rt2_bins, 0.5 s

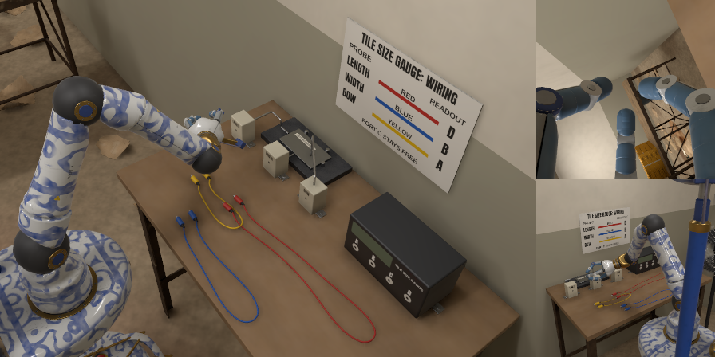R 579 165 187, 49 80 -36, -75 17 -64, 28, tips 0 -22 147, 19 11 146, -18 11 146. Base. Camera 25 -820 1166, 42 53 -73, 80 -61 1

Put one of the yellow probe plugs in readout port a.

0 103 102 103 91 82 227 206 128 128 128 128 128 128 128 128 128 128 128 128
